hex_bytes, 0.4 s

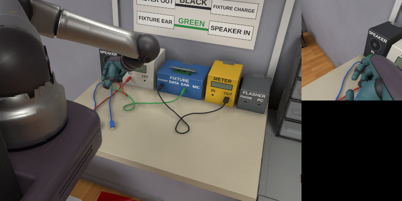R -153 496 843, -52 84 -11, -21 0 98, 10, tips 17 29 107, 18 65 108, 7 44 74, -10 40 66, -22 39 59. Base. Camera 579, 1 55 83, 100 -1 0

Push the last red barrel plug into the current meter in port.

89575B8BEA97745348E40800800800800800800800800800800800800800800800800800800
